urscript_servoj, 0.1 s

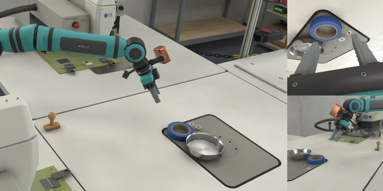R joints -13 5 87 -2 57 5, 807 166 151, 49 8 -87, -16 99 0, 58. Camera 886 -1216 906, -9 87 -48, 98 16 11
servoj([-0.2297, 0.0922, 1.5257, -0.0416, 0.9965, 0.0799])
rq_move(120)

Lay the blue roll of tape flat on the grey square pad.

halt
